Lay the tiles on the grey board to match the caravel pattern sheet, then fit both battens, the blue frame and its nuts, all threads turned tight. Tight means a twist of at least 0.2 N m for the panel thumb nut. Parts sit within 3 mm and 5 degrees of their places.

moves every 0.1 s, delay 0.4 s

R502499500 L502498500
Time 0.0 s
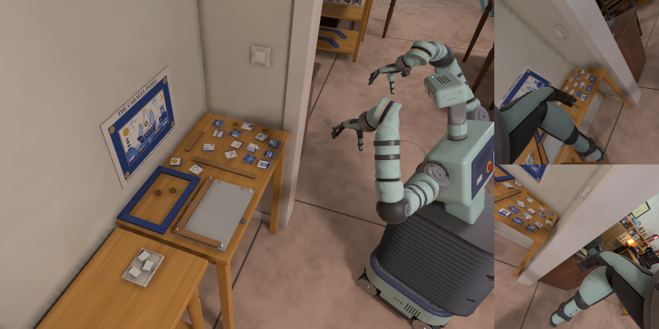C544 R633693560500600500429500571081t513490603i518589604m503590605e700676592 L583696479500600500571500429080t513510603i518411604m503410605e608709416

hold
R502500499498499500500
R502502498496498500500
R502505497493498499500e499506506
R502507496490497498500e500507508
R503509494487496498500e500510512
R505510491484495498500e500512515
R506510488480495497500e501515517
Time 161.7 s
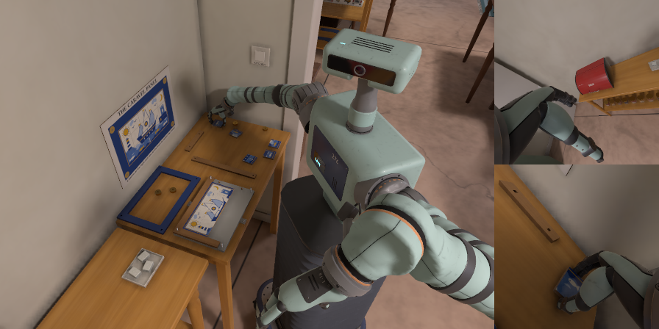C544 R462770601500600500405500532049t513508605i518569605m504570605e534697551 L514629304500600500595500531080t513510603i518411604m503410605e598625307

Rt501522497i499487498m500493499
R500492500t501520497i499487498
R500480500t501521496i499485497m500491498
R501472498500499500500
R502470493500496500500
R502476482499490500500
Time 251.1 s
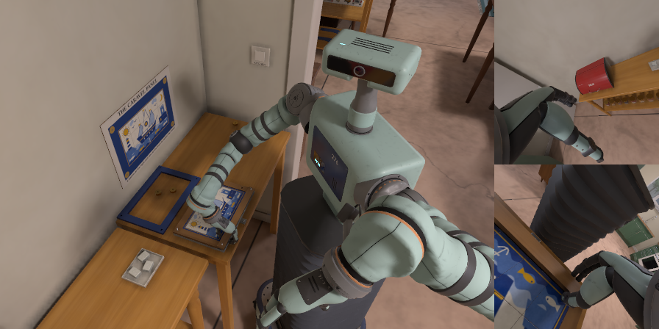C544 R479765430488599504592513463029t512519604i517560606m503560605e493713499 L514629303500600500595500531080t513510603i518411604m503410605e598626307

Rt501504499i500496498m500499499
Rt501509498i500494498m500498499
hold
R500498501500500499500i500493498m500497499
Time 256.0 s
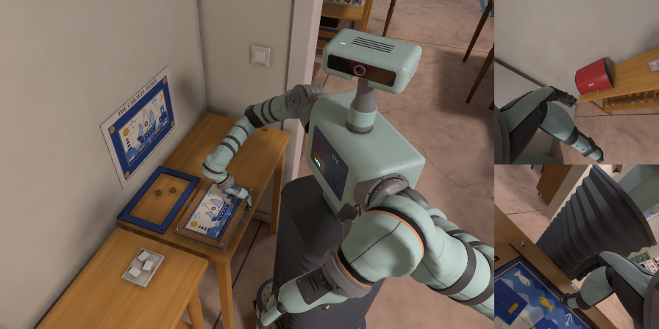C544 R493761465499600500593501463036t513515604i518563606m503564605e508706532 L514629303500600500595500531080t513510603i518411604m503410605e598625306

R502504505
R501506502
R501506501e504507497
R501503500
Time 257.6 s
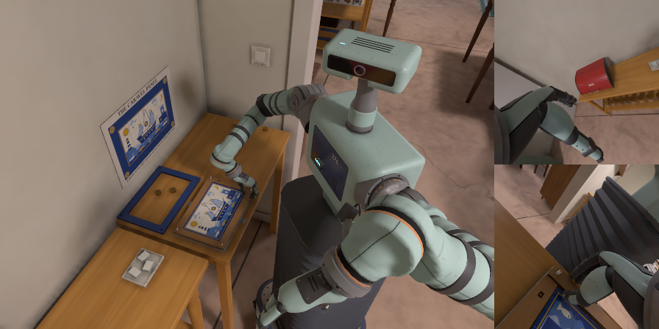C544 R499764480500600500593500463021t513521605i518554606m503556605e518703542 L514629303500600500595500531080t513510603i518411604m503410605e598625307

Rt500505500
Rt500505500
Rt500505500
Rt500506499
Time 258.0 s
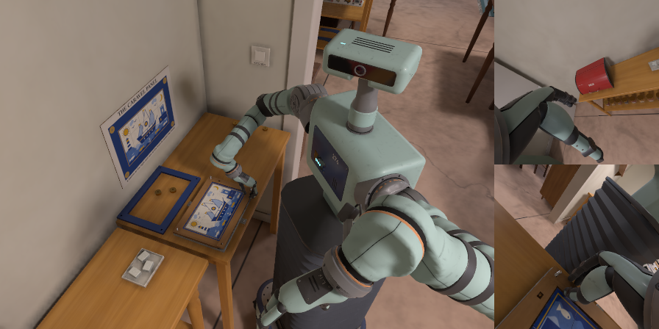C544 R499764480500600500593500463012t513526605i518550606m503553605e518703542 L515629303500600500595500531080t513510603i518411604m503410605e598625307

Rt500507499
Rt500504499i499495499
Rt500506498i499492498m500499500
Rt500506497i499491497m500498499
hold
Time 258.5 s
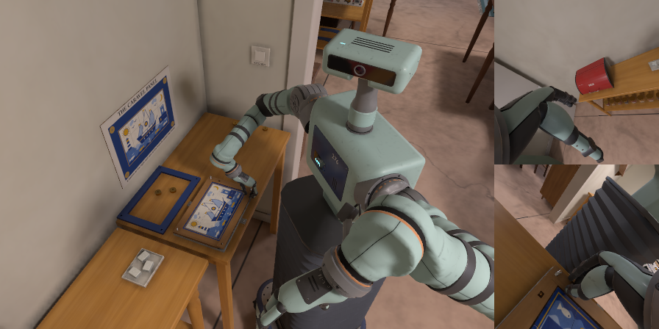C544 R499764480500600500593500463009t513531605i518551606m503553605e518702542 L514629303500600500595500531080t513510603i518411604m503410605e598625307

R499499501
R499498501501500500500
R500498500
R500498500500500500500
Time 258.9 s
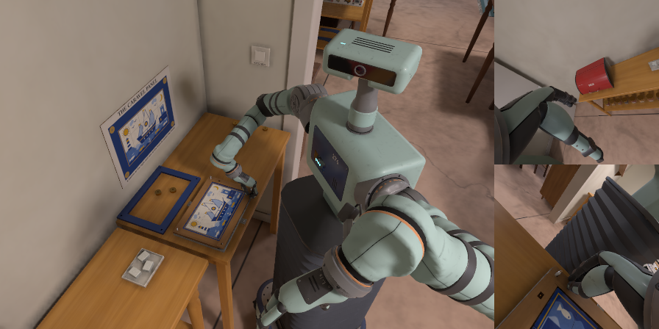C544 R499764480500600500593500463001t513538603i518549606m503553605e518703542 L515629303500600500595500531080t513510603i518411604m503410605e598625307

R500498500
Rt500498501i500498499m500501501
R501500500t500498501
R501501501t500498502i500496500m500497501
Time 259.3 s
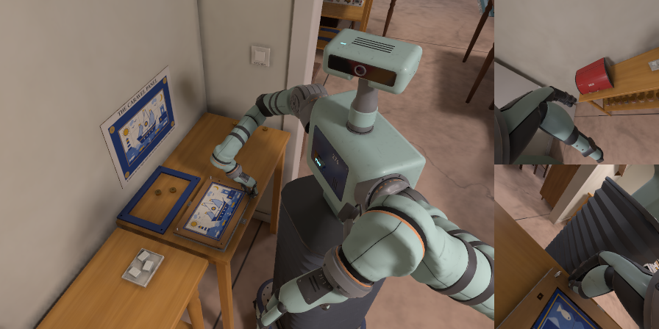C544 R499764480500600501593500463000t513539602i517549606m503552604e518703542 L515629303500600500595500531080t513510603i518411604m503410605e598625307

Rt500500502i500497501
R500500501i500496500m500495500
R499501501t501501499i500499499m500499499
Rt501504497i500497497m500498498
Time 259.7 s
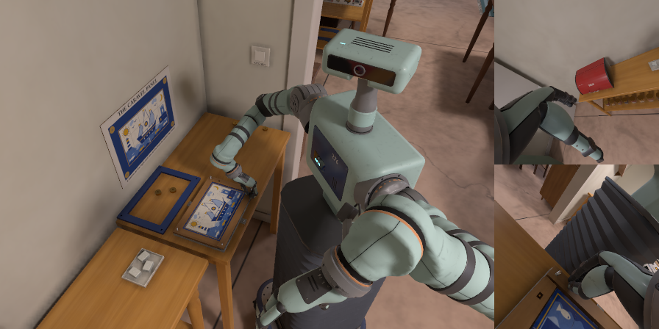C544 R499764480500600501593500463000t512537603i517546605m503552605e518703542 L514629303500600500595500531080t513510603i518411604m503410605e598625307

Rt501505497i500496497
hold
Ri499496499
Rt501497500i500501500m500501500
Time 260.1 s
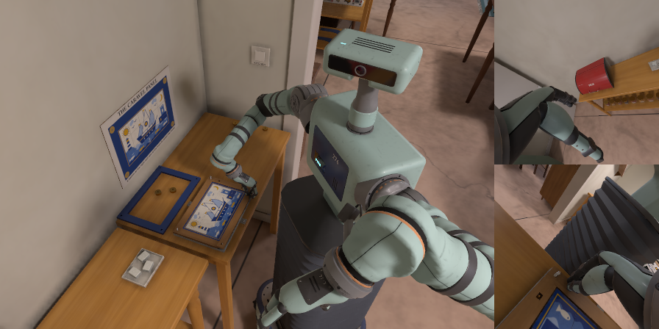C544 R499764480500600501593500463000t512536605i518544606m503551606e518703542 L515629303500600500595500531080t513510603i518411604m503410605e598625307

Rt501487502i500511501m500507500
Rt501480501i500515500m500510500
R500500501t500480501i500518501m500509500
Rt500481500i500513500
Rt500491500i500505500
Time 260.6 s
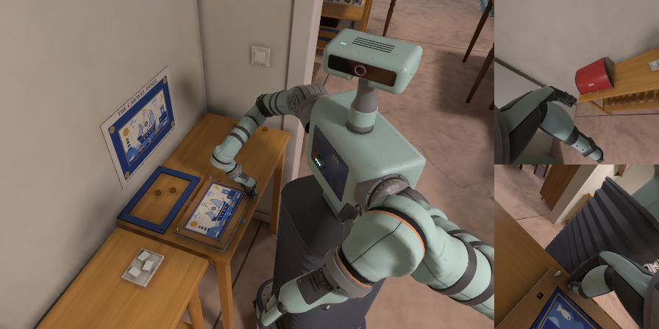C544 R499764480500600501593500463000t512537603i518545605m503552605e518703542 L515629303500600500595500531080t513510603i518411604m503410605e598625307

Rt500497500
Rt500502500i500499500
hold
hold
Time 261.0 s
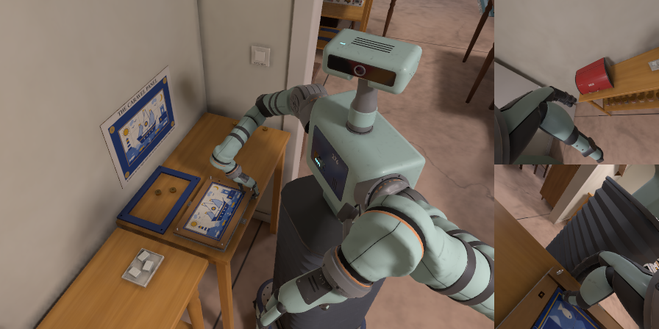C544 R499765480500600501593500463033t513517604i518562605m503562605e518703542 L514629303500600500595500531080t513510603i518411604m503410605e598625307

R501493500
R500488499
R499490497
R498494492
R492497477500500501500
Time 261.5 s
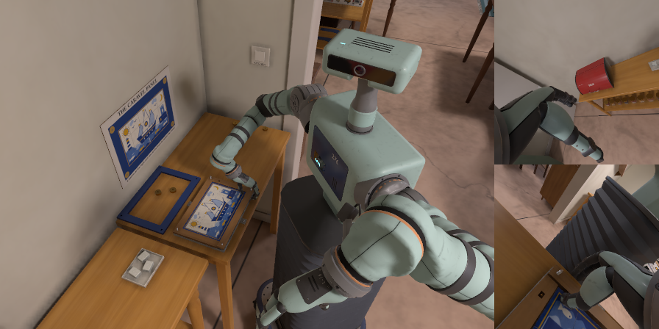C544 R499765480500600501593500463035t513515604i518563605m503562605e518703542 L514629303500600500595500531080t513510603i518411604m503410605e598625307

R486498461500500502500
R483498454500500503500
R482499453500500503500
R483499453500500503500e479515460
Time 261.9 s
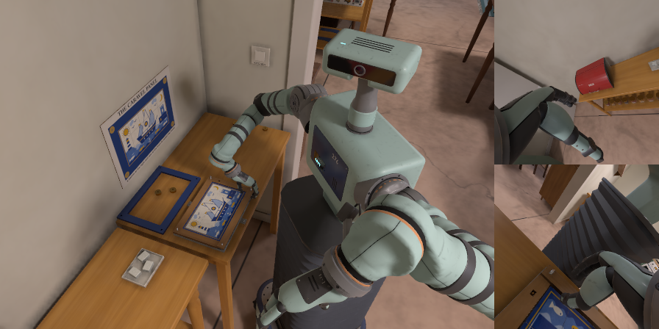C544 R498761477500600501593501463034t513516604i518563605m503562605e515701541 L514629304500600500595500531080t513510603i518411604m503410605e598625307

R484498454499500503500
R483497454499501503500
R483498455500501503500
R485499459499500503500
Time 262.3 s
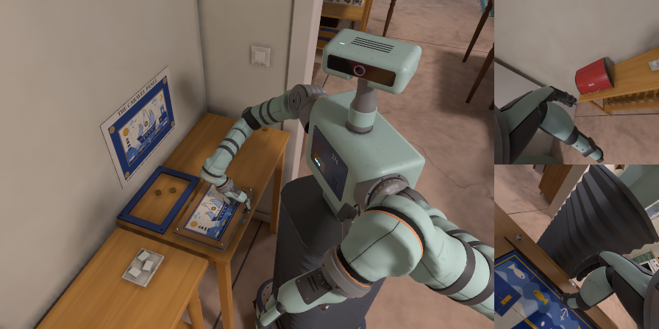C544 R490762457496600502593504463034t513516604i518563605m503562605e504708527 L514629303500600500595500531080t513510603i518411604m503410605e598625307

R488499466499500503500
R493500480
R497502493
R500505500
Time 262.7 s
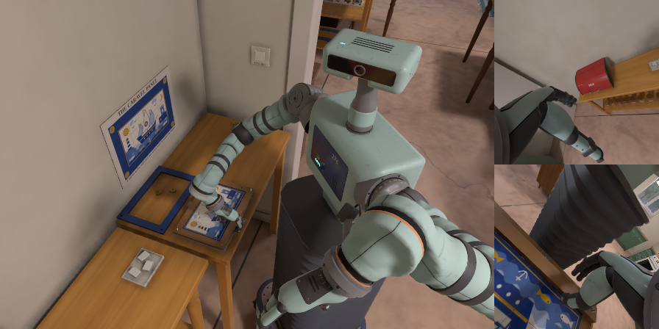C544 R482761437493600502593507463034t513516604i518563605m503563605e495711509 L514629303500600500595500531080t513510603i518411604m503410605e598625307

R501506502
R501504501
hold
hold
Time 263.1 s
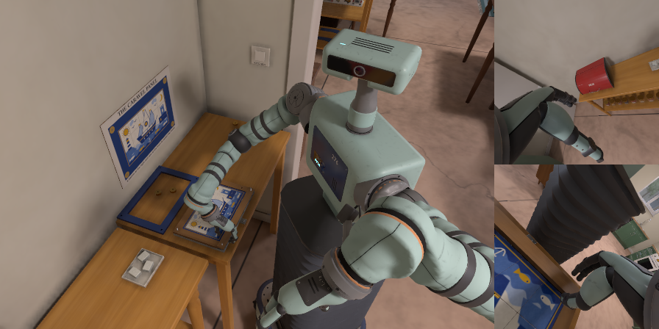C544 R479762429491600502592509463034t513516604i518563605m503563605e492712499 L514629303500600500595500531080t513510603i518411604m503410605e598625306

hold
Rt500502500i500498500m501498500
Rt500504500i500496500m501495500
hold
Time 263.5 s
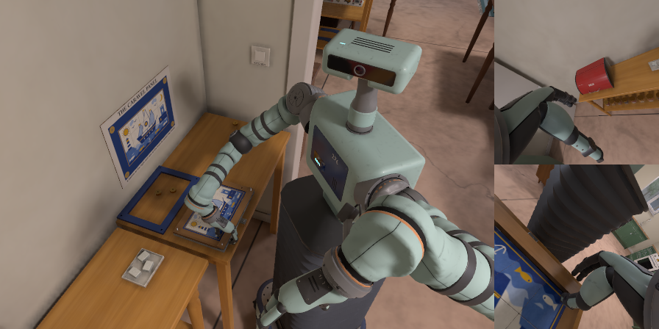C544 R479764429491600501592509463034t513516604i518563605m503563605e493713498 L514629303500600500595500531080t513510603i518411604m503410605e598625306

Rt499503500i500496500m500495500
Rt499503500i500496500m500495500
Ri500496500m500495500
Rt500503500i500496500m500501500
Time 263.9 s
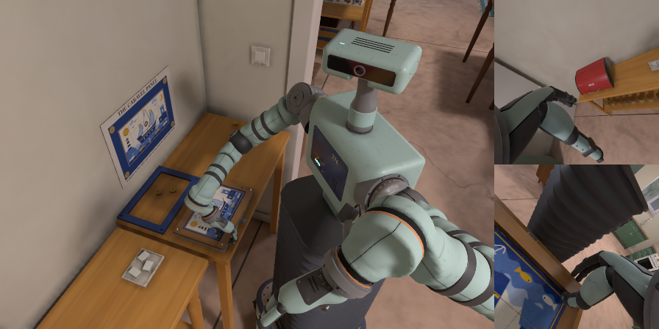C544 R479764429491600501592509463031t513517604i518561605m504560605e493713498 L514629303500600500595500531080t513510603i518411604m503410605e598625306

Rt500501500i500496500
Ri500499500m500498499
Rt501506499i500497499m500496499
Rt501511498i500494498m500494499
Ri499493498
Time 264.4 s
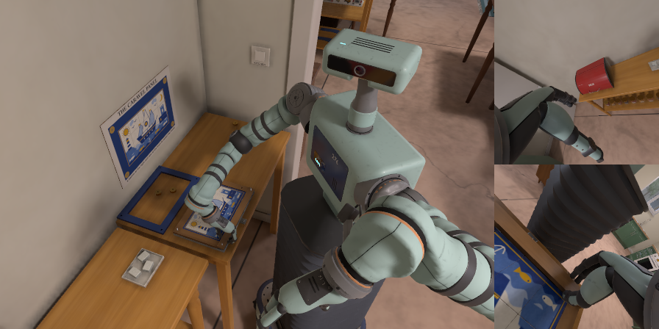C544 R479764429491600501592509463023t512521604i518555605m504556605e493713498 L514629303500600500595500531080t513510603i518411604m503410605e598625306

R500499502499500499500m500495499
R499499502497500494500t500505499i500497499m500496499
R499499502495500490500
R499499502496500493500
hold
R502500501500500499500
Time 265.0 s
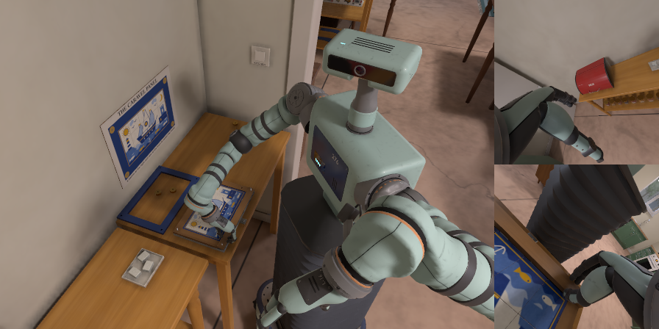C544 R479764429493600500593507463016t513524604i517551604m504554605e493712499 L515629303500600500595500531080t513510603i518411604m503410605e598625306

R502501501
R501502500
R501502500501500500500
R501502501
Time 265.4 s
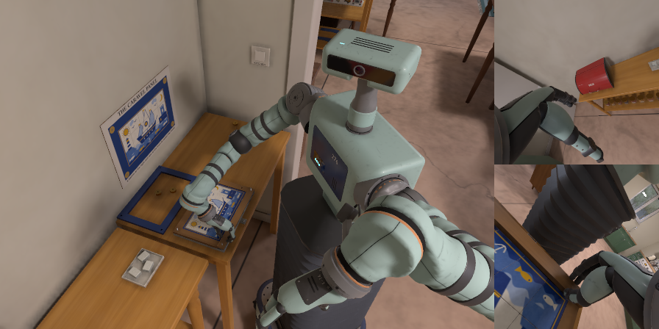C544 R478764429501600496593498463017t513524604i518552604m504554606e492712498 L514629303500600500595500531080t513510603i518411604m503410605e598625306

Rt501506499i500499500
R501502501500500499500t501507498i500498500
hold
Rt501509498i500497499m500497499
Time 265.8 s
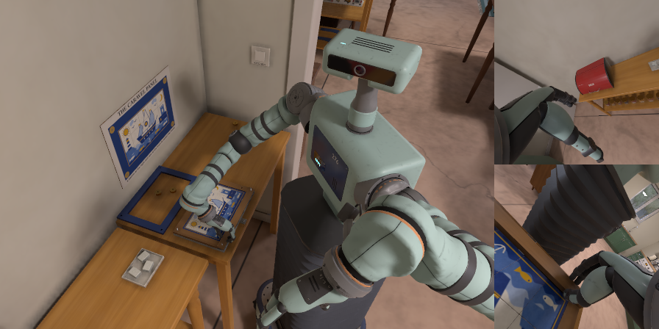C544 R479764429501600497593498463017t512523604i518552604m504553605e492712498 L515629303500600500595500531080t513510603i518411604m503410605e598625306

R501502501t501510498i500496499m500496499
Rt501508498i500497499m500497499
R501500501t500503500i500499500m500499500
R501498501t500499500i500501500m500501500
Rt500499500i500502500m500502500
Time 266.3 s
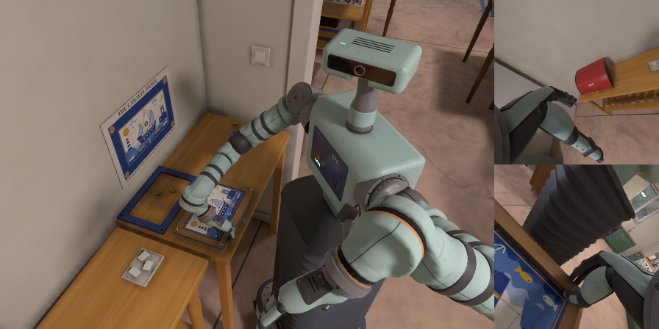C544 R479764429502600497593497463017t513523604i518551604m504553605e492712497 L514629303500600500595500531080t513510603i518411604m503410605e598625306

R501499501500500501500t500498500i500503500m500503500
R501499500502500507500t500498500i500503500m500503500
R502499500504500511500t500495500i500507500m500507500e504503502
R502500501503500508500i500507501
R501501501t500497500i500506501
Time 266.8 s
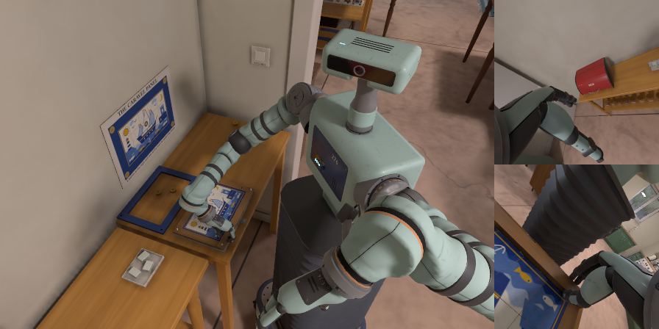C544 R479764429502600497593497463020t512521604i518553604m504554605e492712498 L514629303500600500595500531080t513510603i518411604m503410605e598625306

R500501501
R500501501
hold
hold
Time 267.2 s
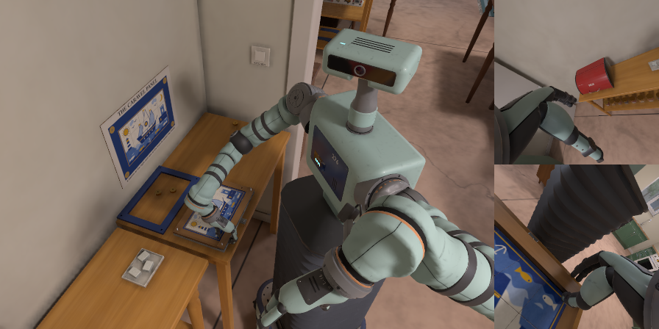C544 R479764429491600501592509463031t512517604i518560605m504561605e493713498 L515629303500600500595500531080t513510603i518411604m503410605e598625306

hold
Rt501505500i500495500m500495500
hold
Ri500495500m500495500
Rt500503500i500495500m500495500
Rt500503501i500499500m500495500
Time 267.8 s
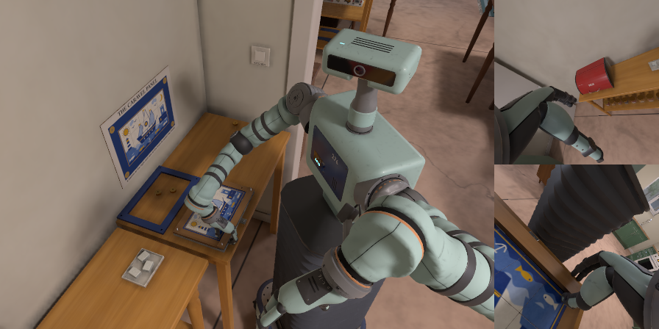C544 R479765429491600501592509463033t512517604i518561605m504562605e493713498 L514629303500600500595500531080t513510603i518411604m503410605e598625306

Rt500502500i500497499m500499500
Rt501510498i499493498m500498499
Rt502517494i499488496m500495497
R500499502499500498500t502519494i499487496m500494497
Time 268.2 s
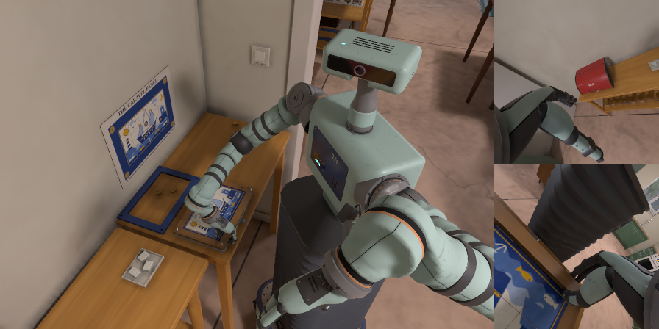C544 R479765429491600501592509463024t513521604i518557606m504557605e493713498 L514629303500600500595500531080t513510603i518411604m503410605e598625306

R500498502497500495500t501519494i500485496m500492498
R499498502496500493500m500492498
R500498501496500492500
R500498501497500494500
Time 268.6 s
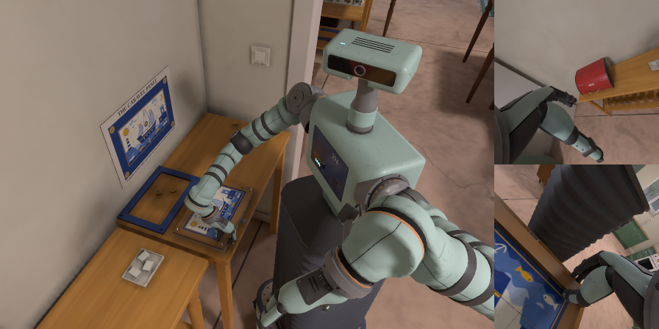C544 R479765429491600501592509463021t513522604i518555605m504556605e493713498 L514629303500600500595500531080t513510603i518411604m503410605e598625307

R500498501498500497500
hold
R500499501500500499500
hold
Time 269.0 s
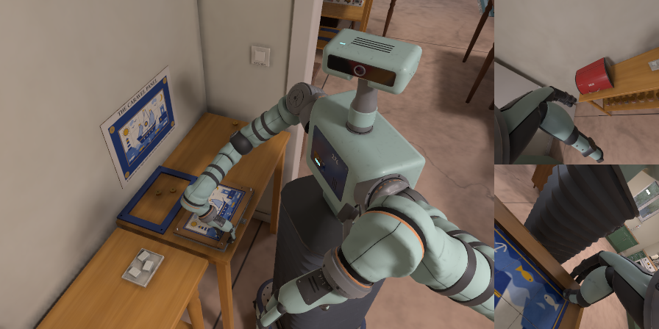C544 R479765429499600497593500463020t513523604i519554606m503555605e493713498 L514629303500600500595500531080t513510603i518411604m503410605e598625306

R501499501
hold
hold
R502498501
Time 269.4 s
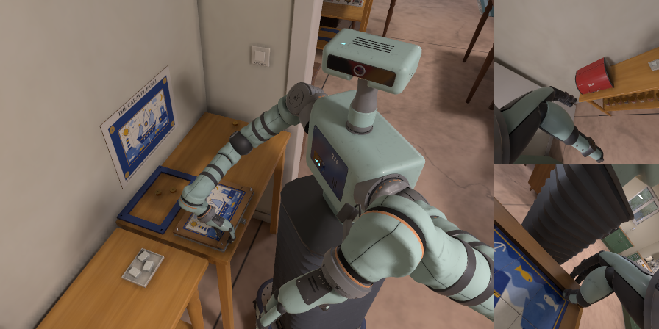C544 R478764429504600495593494463020t513522604i519554606m503555605e493713497 L514629303500600500595500531080t513510603i518411604m503410605e598625306

hold
hold
R501499501
R501500501
R501501501
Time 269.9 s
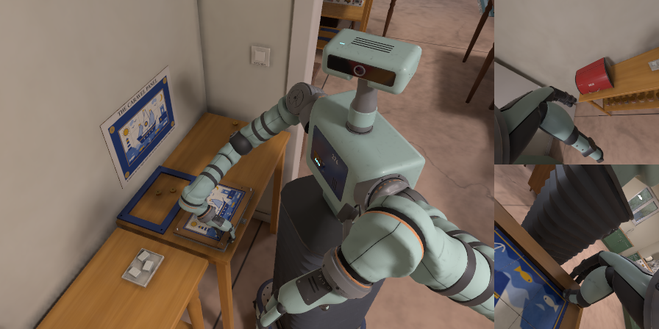C544 R479764429504600495593494463020t513522604i519554606m503555605e493713497 L514629303500600500595500531080t513510603i518411604m503410605e598625306

R501501501
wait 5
R500501501
Rt502520493i498487495
hold
hold
R501501501t501510498i500493498m500497499
R501500501t500500501i501500500m500499500
Rt500499500i501501500m500501500
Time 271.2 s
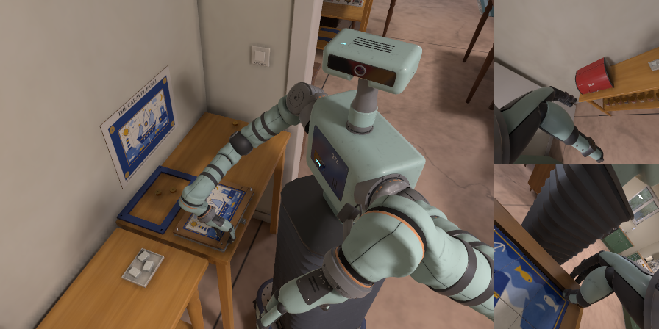C544 R479765429504600495593495463020t513522604i518554606m503555605e493713497 L515629303500600500595500531080t513510603i518411604m503410605e598625306

R501500501t500499500i500502500m500502500
Rt500498500i500502500m500502500
R501499502t500497500i500503500m500503500
Rt500493500i500507500m500506500
R500499501
Rt500494500i500503500
Rt500496500
R501498501500500501500t500495500i500502500m500502500
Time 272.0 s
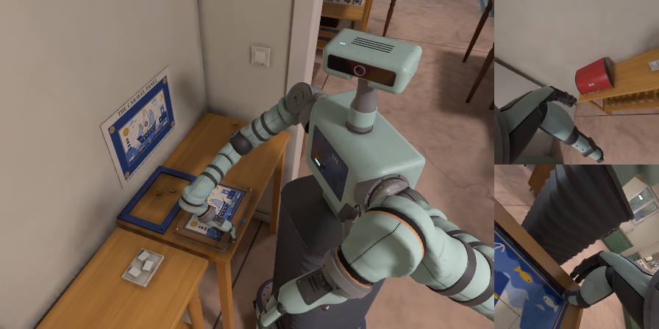C544 R479764429504600495593494463026t513519604i518557606m503558606e493713497 L514629303500600500595500531080t513510603i518411604m503410605e598625306

R501489501502500502500t500493500i500504500m500504500
R500481502503502503500t500498500
R495482503503507502500t500501500
R489486504502514501500t500503500
